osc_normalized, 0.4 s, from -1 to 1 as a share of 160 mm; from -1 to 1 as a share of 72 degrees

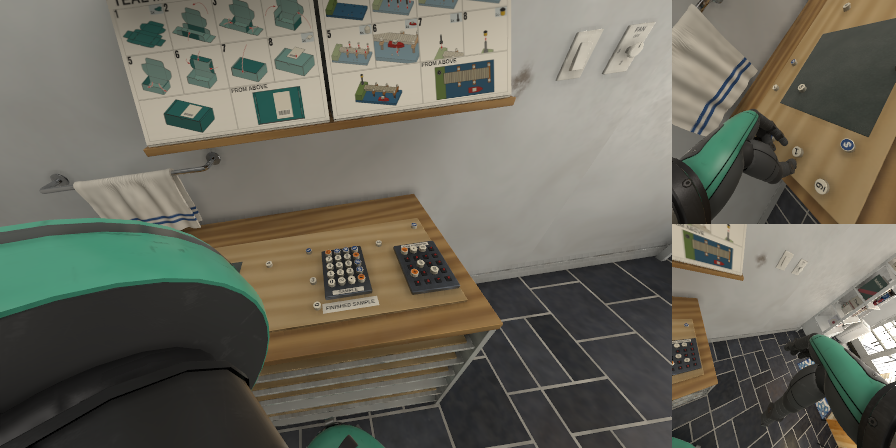R 482 -73 1281, 0 0 -100, 100 0 0, 96, tips 15 -12 123, 21 106 124, 4 106 125, -13 107 122, -28 104 102. L -98 754 804, 0 1 -100, -95 -32 0, 13, tips 15 -27 124, 15 -67 126, 6 -44 74, -10 -40 66, -22 -39 60. Base. Head 43 34. Camera 129 60 1284, 51 56 -65, 67 -73 -10

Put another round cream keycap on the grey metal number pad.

[0.000, 0.000, 0.000, 0.000, 0.000, 0.000, -1.00, 0.000, 0.000, 0.000, 0.000, 0.000, 0.000, 0.000, 0.000, 0.000, 0.000, 0.000, 0.000, 0.000, 0.000, 0.000, 0.017, -0.001, -0.151, 0.000, 0.000, 0.000, 0.73, 0.000, 0.000, 0.000, 0.000, 0.000, 0.000, 0.000, 0.000, 0.000, 0.000, 0.000, 0.000, 0.000, 0.000, 0.000, 0.000, 0.000, 0.000, 0.000, 0.000]
